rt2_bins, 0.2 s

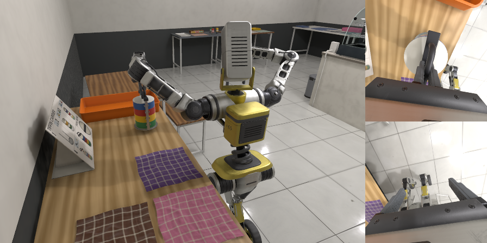R 348 -205 271, 0 0 -100, 0 -100 0, 110. L 460 366 252, -1 0 -100, 1 -100 0, 11. Base. Camera -845 616 760, 82 -32 -48, -36 -93 0

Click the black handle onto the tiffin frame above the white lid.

0 128 128 128 128 128 128 0 147 127 127 128 128 128 255 128 128 128
